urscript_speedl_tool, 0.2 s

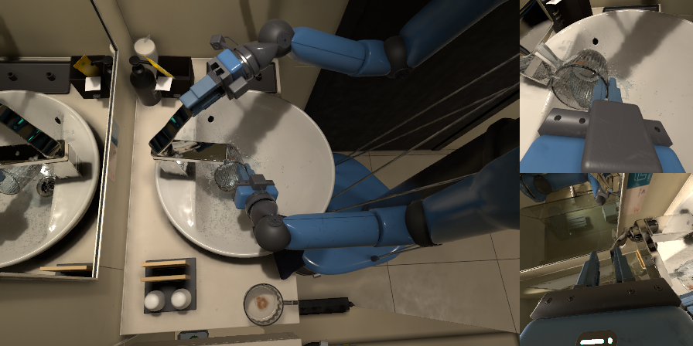R -91 609 345, -76 18 -62, 14 98 11, 28. L 22 814 279, -27 55 79, 95 29 12, 7. Camera 909, 7 95 32, 100 -8 0

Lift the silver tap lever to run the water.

speedl(in_tool([0.000, 0.000, 0.000, 0.00, 0.00, 0.00]), a=5) # right
rq_move(178) # right
speedl(in_tool([0.019, -0.004, 0.000, -0.01, -0.01, -0.58]), a=5) # left
rq_move(254) # left
